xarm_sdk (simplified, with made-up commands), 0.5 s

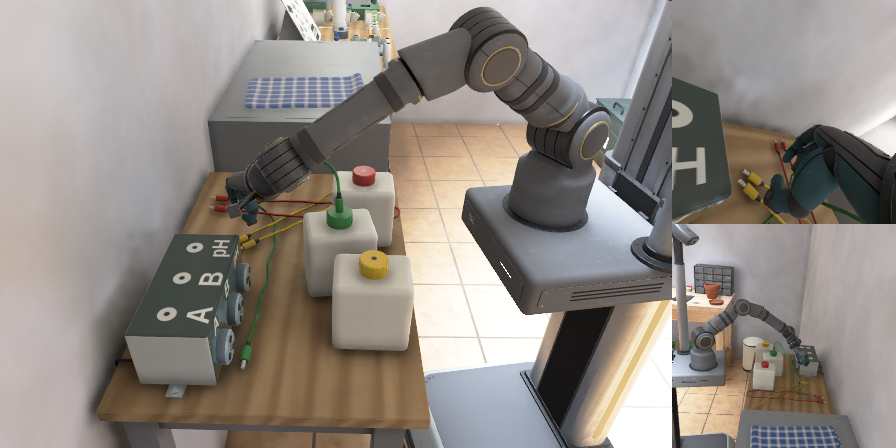R 611 -48 98, 8 -22 -97, 45 -86 23, 10, tips 15 23 90, 14 56 92, 5 36 62. Base. Camera 564 714 591, -13 -81 -57, -99 15 1
arm.set_servo_cartesian([611.3, -48.0, 97.8, 166.7, 1.6, 27.3])
arm.set_gripper_position(109)
arm.move_thumb(14.6, 23.1, 90.4)
arm.move_index(14.5, 55.8, 91.7)
arm.move_middle(5.3, 36.3, 61.9)
base.move(0.0, 0.0, 0.0)

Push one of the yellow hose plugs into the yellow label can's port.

arm.set_servo_cartesian([592.5, -81.4, 53.0, 181.6, -9.8, 15.7])
arm.set_gripper_position(110)
arm.move_thumb(14.6, 23.1, 90.3)
arm.move_index(14.0, 56.1, 91.8)
arm.move_middle(5.3, 36.4, 61.6)
base.move(0.2, -0.2, 0.0)
